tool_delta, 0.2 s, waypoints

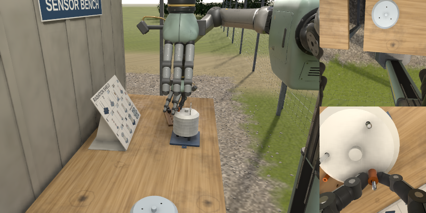R 95 482 1181, -4 100 -5, -63 -6 -78, 8, tips 0 -13 144, 23 79 145, 0 12 146, -23 85 143. L 46 164 580, 0 100 0, 15 0 99, 126, tips 0 76 145, 23 -74 147, 0 -74 147, -23 -74 147. Base. Camera 660, 0 38 93, 100 0 0

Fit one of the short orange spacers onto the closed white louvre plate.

R500500498500500500502t500499500i500500500m500501500r500500500 L500501500501500500500 B500500499
